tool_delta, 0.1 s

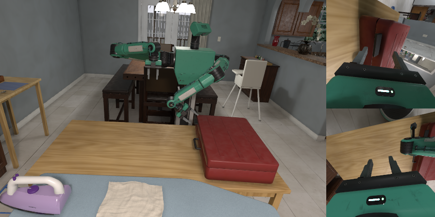R -49 403 1440, 0 100 0, 100 0 0, 48. L 267 691 1408, 83 56 -2, 56 -83 -2, 76. Base. Camera 1633, 2 41 91, 100 -6 0

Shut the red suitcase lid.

R500500500 L509513471508500500500 B500500500
